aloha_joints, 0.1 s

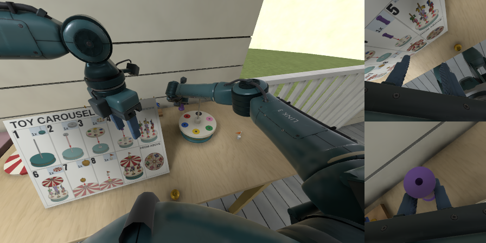R joints 87 11 -107 51 -126 62 83, 721 -168 82, 61 -31 -73, -45 -89 0, 29. L joints 122 27 -104 109 118 -83 -150, 381 66 250, 0 -1 -100, -72 -69 0, 56. Torso joints 382. Base. Head -14 42. Camera 111 -20 496, 72 -18 -67, -24 -97 0
[2.135, 0.477, -1.810, 1.903, 2.052, -1.445, -2.613, 0.51, 1.513, 0.196, -1.869, 0.890, -2.200, 1.086, 1.455, 0.26, 0.382, 0.000, 0.000, 0.000, -0.245, 0.734]

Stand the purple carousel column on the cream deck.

[2.130, 0.477, -1.815, 1.909, 2.044, -1.437, -2.609, 0.51, 1.612, 0.288, -1.870, 1.082, -2.173, 1.183, 1.498, 0.00, 0.386, 0.000, 0.000, 0.000, -0.244, 0.734]
